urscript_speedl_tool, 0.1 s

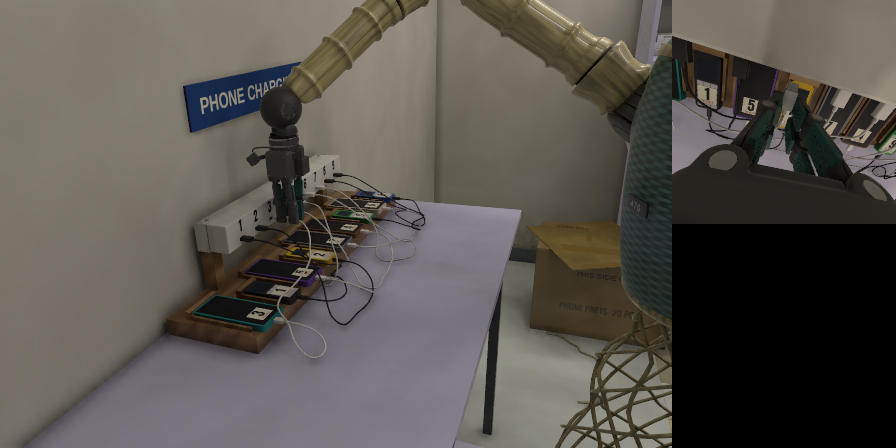R -122 398 1103, 0 100 -1, 39 0 92, 15. Base. Camera 1356, -2 36 93, 100 5 0

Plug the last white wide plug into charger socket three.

speedl(in_tool([0.028, -0.003, 0.008, 0.00, 0.00, 0.00]), a=5)
rq_move(255)
set_base([0.000, 0.000, 0.00])
